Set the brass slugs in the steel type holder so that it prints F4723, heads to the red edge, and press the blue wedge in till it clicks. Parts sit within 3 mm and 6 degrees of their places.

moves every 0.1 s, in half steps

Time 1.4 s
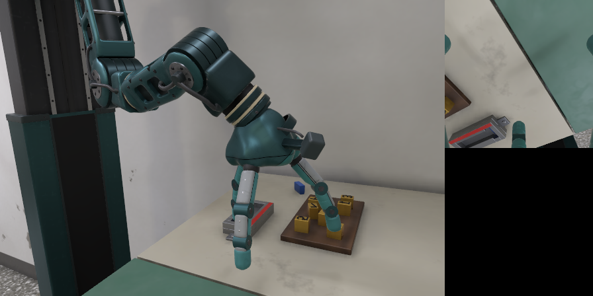C514 R515554352508599492400508500148t500416653i573542653m427542653e452505408

hold
R502500503496496501500t500506500i495497500m505497500
R505498506490488500500t500512500i490494500m510494500
R509496516478474501500t500511500i490494500m510494500
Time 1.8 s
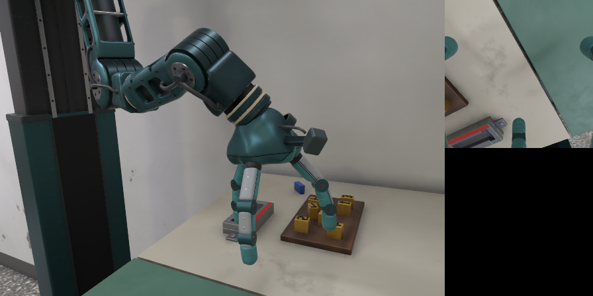C514 R516554353508599487401507493133t500425653i565537653m435537653e452505409

R516494526464458501500t500509500i491495500m509495500
R522494534452448502500t500506500i491495500m509495500
R524492537448442503500t500505500i491495500m509495500
R525492538449438505500t500505500i491495500m509495500
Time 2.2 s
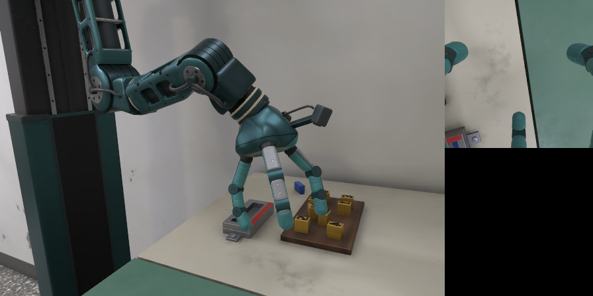C514 R521552359518589458412495453111t500434653i554531653m446531653e447508418

R525494538449436505500t500507500i491495500m509495500
R524494537449436505500t500508500i490494500m510494500
R524494537449436505500t500508500i490494500m510494500
R527494537447436506500t500508500i490494500m510494500
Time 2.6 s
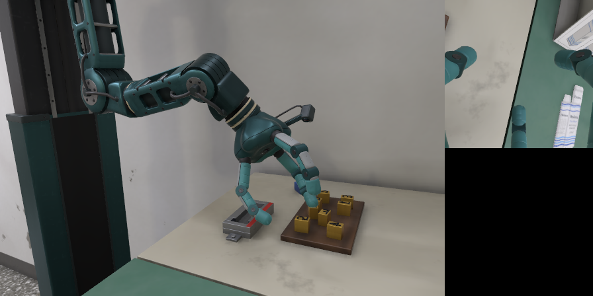C514 R527550367540569440444467424087t500443653i542525653m458524653e440509425

R527496537449438507500t500508500i490494500m510494500
R528498539450436506500t500508500i489494500m511494500
R528498539449436505500t500510500i489494500m511494500
R527498537447436506500t500512500i489494500m511493500
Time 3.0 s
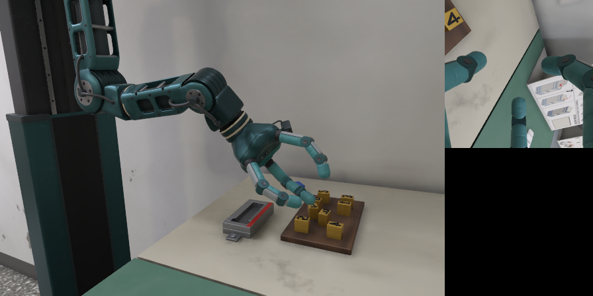C514 R534549376567547443483434426059t500455653i530517653m470517653e436509428

R527500537447436506500t500512500i495497500m505497500
R530500538447436506500t500513499i495497499m505497499
R530502538449436507500t500507499i498499499m502499499
R531502537449436505500t500508497i487492495m513493495
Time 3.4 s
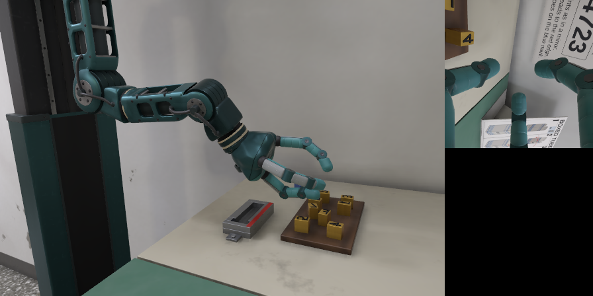C514 R541549385588532466516411458041t500468652i524514652m476514652e435509429

R531504537449436505500t500502500i499499500m501499500
R531506537447436506500t500503501
R531506537447436506500
R532506534449436505500t500503499i496498499m504498499
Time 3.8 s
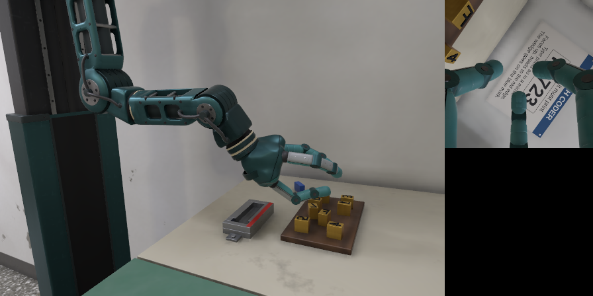C514 R548550394596528500528404508037t500472652i523513652m478513652e439509426

R532506534450436506500t500502500i501501500m499501500
R532508534450436506500
R530510535449436505500t500500501
R530510535449436505500
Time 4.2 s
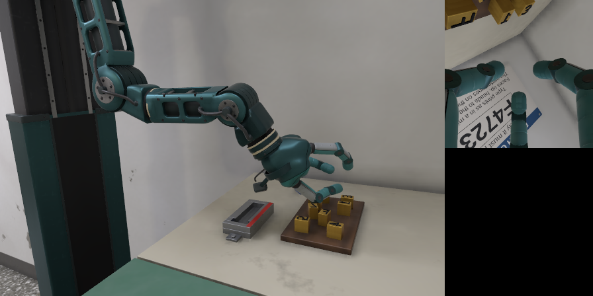C514 R555552403586538533516418555037t500473653i523513652m477513652e448508422

R532508534450434506500
R532508534450434506500
R532510534451434508500
R532512534453434507500
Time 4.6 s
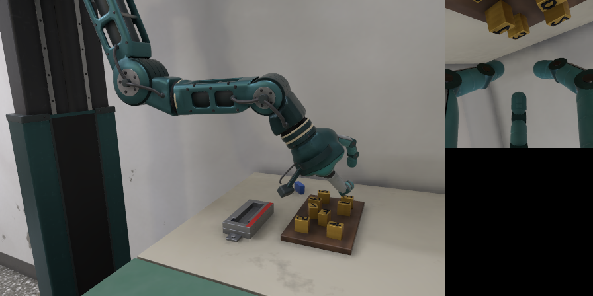C514 R561555411561559553483444581037t500473653i523514652m477513652e460505418

R532510534453432507500
R528510532456436507500
R527508530460440509500
R520508525469452508500
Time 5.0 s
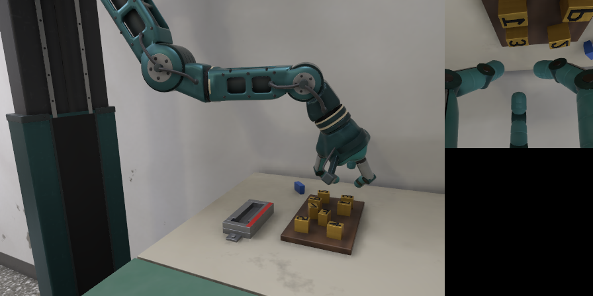C514 R567557418531579553447468578037t500473653i523514652m477513652e475498417

R513504515479468505500
R506502508490484503500
hold
hold
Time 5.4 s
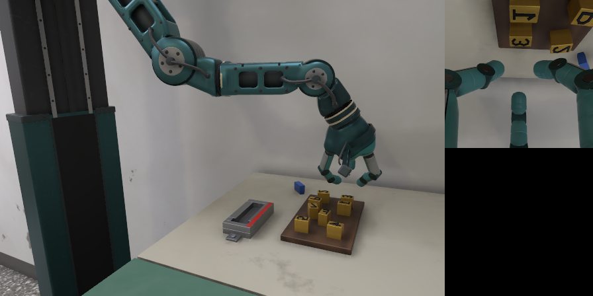C514 R568558419524583551439472574037t500473653i523514652m477513652e480496418

R499502498
R499514498
R499526498
R499528498
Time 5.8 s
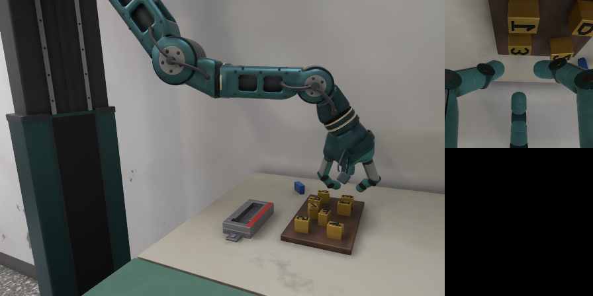C514 R568562419524583551439472574037t500473653i523514652m477513652e480495418

R497524500
R497522500
R500522500
R502516499
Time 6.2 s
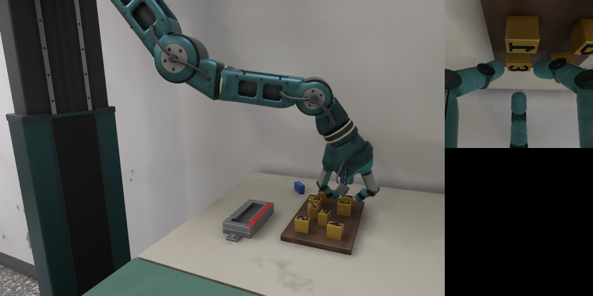C514 R567567419524583551439472574037t500473653i523514652m477513652e481495417

R502510499t500503500i499499501m502499501
R500506500t500506500i497498501m503498501
Ri496498500m504498500
R500498500t500506500i495497500m505497500
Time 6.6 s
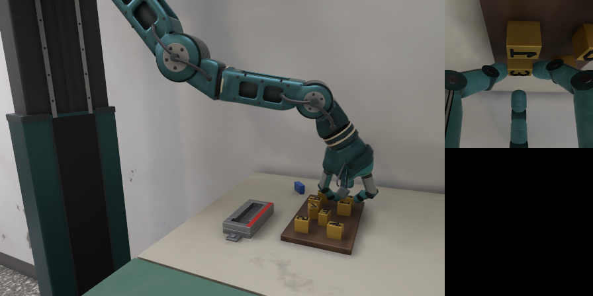C514 R568568419524583551439472574030t500478653i521512653m480512653e482494417

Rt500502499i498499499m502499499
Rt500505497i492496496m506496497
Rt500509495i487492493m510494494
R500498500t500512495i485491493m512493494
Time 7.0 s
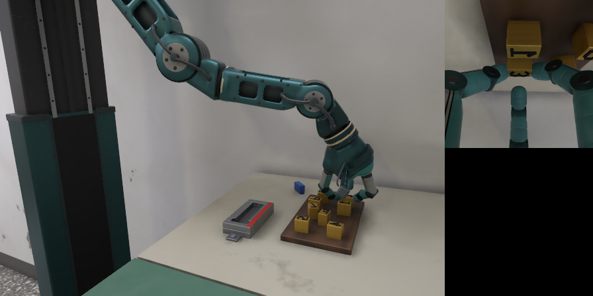C514 R568568419524583551439472574021t500479652i520511652m488507649e482494417

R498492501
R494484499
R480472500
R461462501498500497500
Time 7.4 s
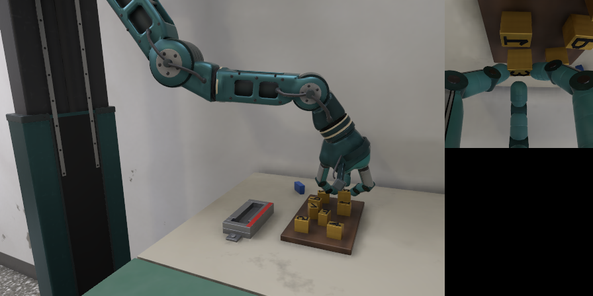C514 R565563419525583550439473574016t500480652i520511652m494503646e479496418

R430464501497502492500
R402468501496502491500
R385478501495502489500t500505499i493496497m502499500
R381488502493504487500t500492504i508504505m490506506
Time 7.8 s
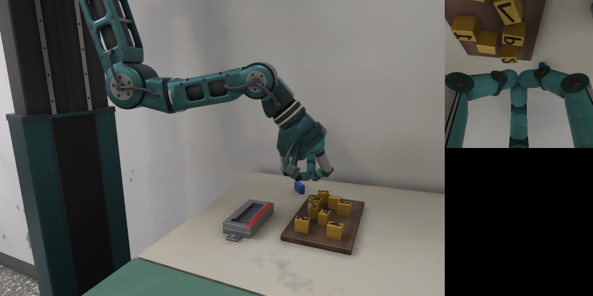C514 R543557419532583546439481577001t500490649i508505647m494504647e454507423

R402500501496504491500m490506506
R454504501499500496500t500493503
hold
hold
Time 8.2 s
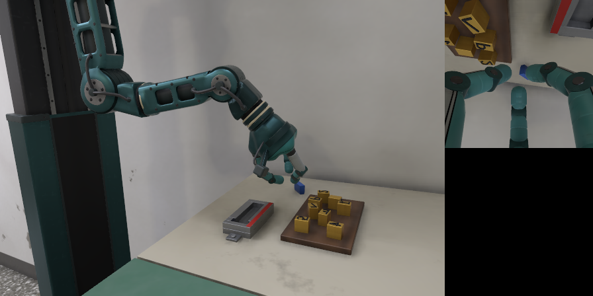C514 R534557419536582545439484578019t500482652i516509652m484509652e440509427

R516502498494496505500t500496500i504502500m496502500
R529500496487488509500
R555504495478478521500
R579510493468470531500
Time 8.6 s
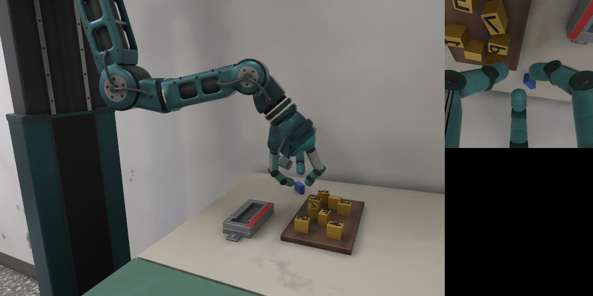C514 R543558418521591537432487572027t500478652i519511652m481511652e451507425

R591514493463466531500
R590518495463466531500
R574516493467470526500
R555512495475478520500
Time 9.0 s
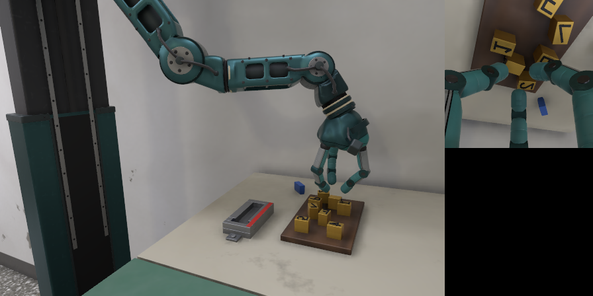C514 R560562416493599514419486557028t500478652i519511652m481511652e482495424

R533508498484486512500
R517504500490492507500
hold
R502502499
